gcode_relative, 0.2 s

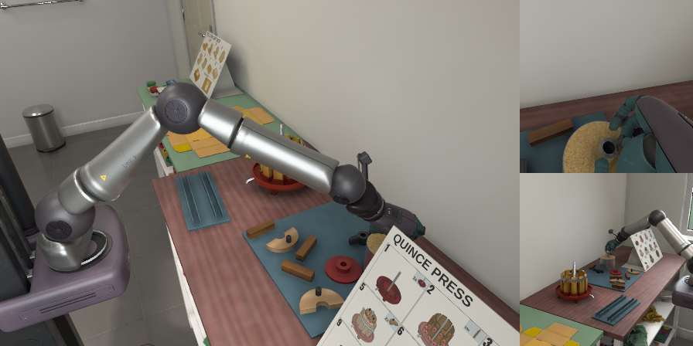R 742 -245 122, 23 28 -93, 77 -64 0, 23, tips 17 21 106, 16 75 108, 6 44 75, -10 40 66, -21 39 59. Base. Camera 222 -763 736, 30 79 -53, 92 -38 -5

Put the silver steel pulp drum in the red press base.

G91 G1 X-0.4 Y-0.2 Z-9.8 A0.8 B-0.6 C0.1 S22.3
M100 (thumb) 0.0 -1.3 0.3
M100 (middle) 0.0 -0.1 -1.0
M100 (ring) -1.0 0.0 1.0
M100 (little) -0.3 0.0 1.0
